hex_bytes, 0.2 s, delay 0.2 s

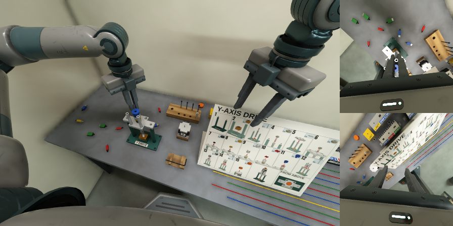R 230 290 241, 0 100 0, 36 0 -93, 61. L -152 393 359, 0 100 -1, 77 1 64, 11. Base. Head 9 50. Camera 1397, 0 77 64, 100 0 0

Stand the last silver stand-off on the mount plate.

80080080080080080086D800800800800800800D4F800800800800800
